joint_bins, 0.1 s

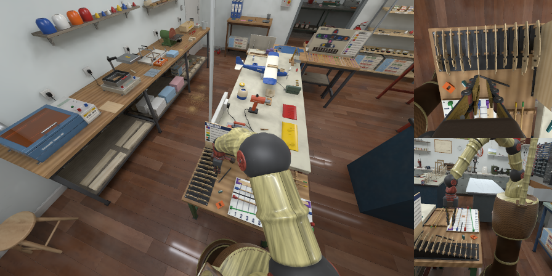R joints -47 26 34 85 -1 35 -58, 431 430 166, 0 -1 -100, 96 27 0, 17. Torso joints 415. Base. Camera 39 243 1040, 51 36 -78, 58 -82 0

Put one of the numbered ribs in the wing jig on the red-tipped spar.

127 128 127 127 128 129 129 33 128 128 128 128
